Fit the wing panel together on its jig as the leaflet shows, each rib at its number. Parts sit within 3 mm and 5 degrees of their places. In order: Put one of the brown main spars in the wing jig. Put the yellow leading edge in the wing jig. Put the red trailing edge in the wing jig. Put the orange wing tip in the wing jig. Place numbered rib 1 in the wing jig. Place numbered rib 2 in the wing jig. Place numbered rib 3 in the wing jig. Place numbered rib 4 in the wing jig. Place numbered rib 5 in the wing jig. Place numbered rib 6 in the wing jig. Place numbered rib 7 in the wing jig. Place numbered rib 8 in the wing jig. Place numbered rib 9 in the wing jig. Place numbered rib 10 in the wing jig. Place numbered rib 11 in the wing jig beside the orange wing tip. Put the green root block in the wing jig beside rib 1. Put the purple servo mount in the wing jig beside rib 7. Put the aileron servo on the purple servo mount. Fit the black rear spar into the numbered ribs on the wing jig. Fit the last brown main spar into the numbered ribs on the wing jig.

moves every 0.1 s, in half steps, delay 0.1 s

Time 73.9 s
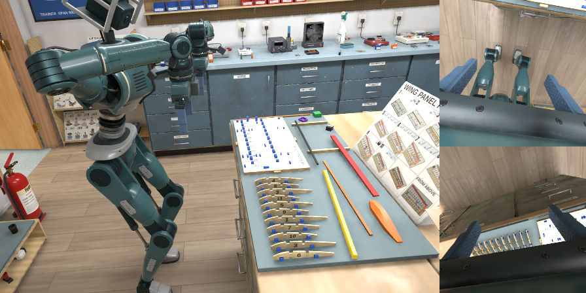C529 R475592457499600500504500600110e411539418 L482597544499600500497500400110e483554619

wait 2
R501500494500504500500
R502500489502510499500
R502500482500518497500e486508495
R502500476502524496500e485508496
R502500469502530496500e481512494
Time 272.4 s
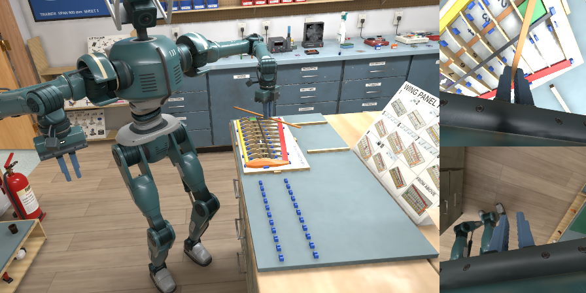C529 R401611421500600500416500445014e336569456 L547636552500600498574501567007e541574629

L471498447500540500500
L468500449500538500500
L467500447499538498500
L467500447498538501500
L467500450498536501500
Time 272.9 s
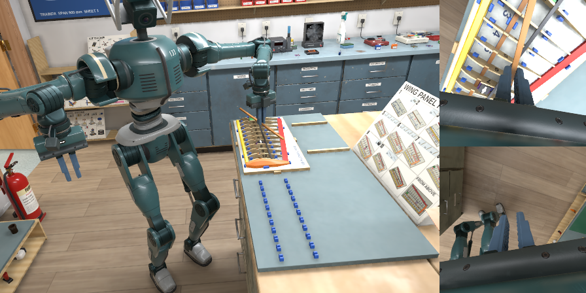C529 R401611421500600500416500445014e336569456 L538636538500600498593500536007e548575615

L469502453500534500500
L471506457499532498500
L475510462500530500500
L483516473498520501500
L492520486498510501500
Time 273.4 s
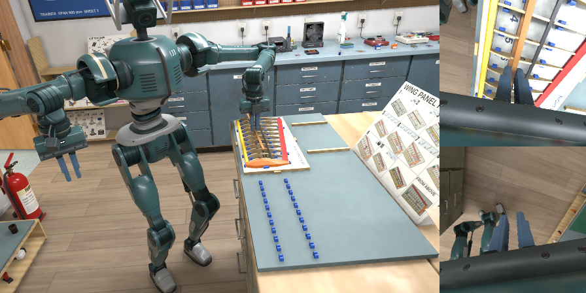C529 R401611421500600500416500445014e336569456 L531637527499600498600501508007e552578601

L498516497
hold
hold
hold
L500504500502500499500
L502510499
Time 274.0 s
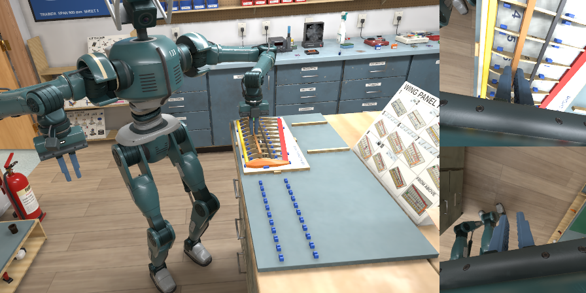C529 R401611421500600500416500445014e336569456 L530640526499600497600501505007e552579600

L502512499
L500512500
L500510503
L499508506
hold
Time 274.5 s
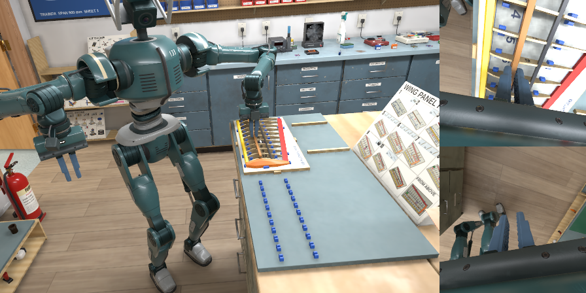C529 R401611421500600500416500445014e336569456 L530643526499600498600501505007e552580599

L500504503
L500506503503500500500
L500508503
L500508500503500500500
L500508500503500500500
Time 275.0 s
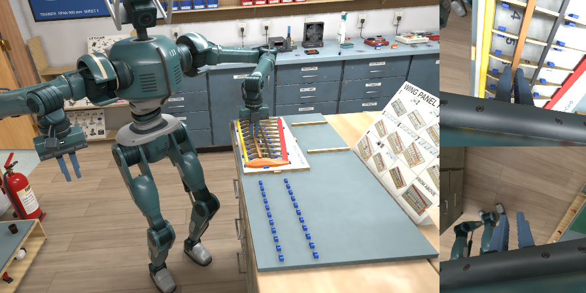C529 R401611421500600500416500445014e336569456 L530644526499600499600501505007e552581599

hold
L500502500
hold
hold
hold
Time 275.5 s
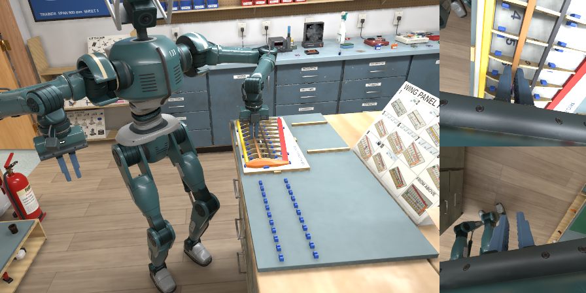C529 R401611421500600500416500445014e336569456 L530645526499600500600501505007e552581598

L500500500502500499512
hold
hold
hold
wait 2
L500480500
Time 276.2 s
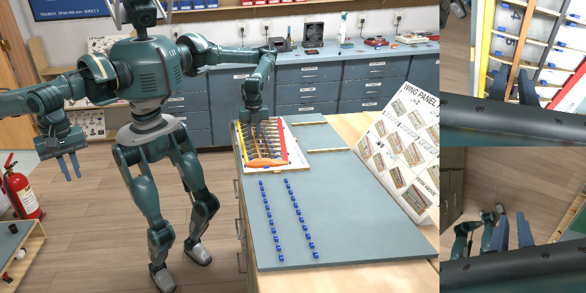C529 R401611421500600500416500445014e336569456 L530645526500600501600500505019e552581598

L502458503
L512440513
L521430529500500500540
L527426547500500500540
L523426560500500500540
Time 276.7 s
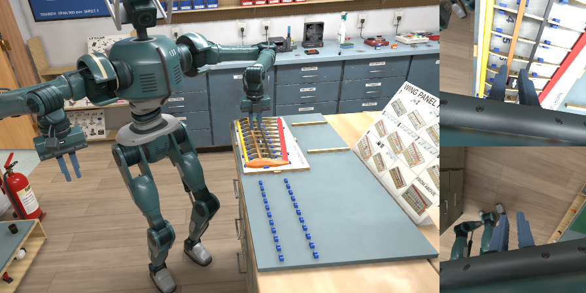C529 R401611421500600500416500445014e336569456 L533633529500600500600500505019e552577602

L517434562500500500540
L509444557502500499532
L504460544
L503474528
L502488513
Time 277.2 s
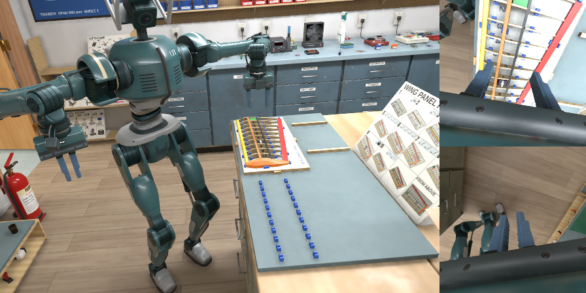C529 R401611421500600500416500445014e336569456 L537617544501600500600499505064e548571617

hold
hold
hold
hold
hold
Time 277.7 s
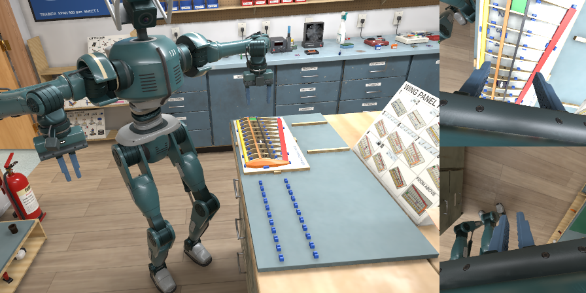C529 R401611421500600500416500445014e336569456 L537616545500600501600500505069e547571619

hold
hold
hold
hold
hold
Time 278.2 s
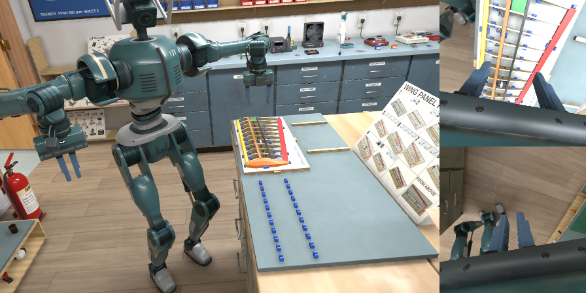C529 R401611421500600500416500445014e336569456 L537616545500600501600500505069e547571619

done
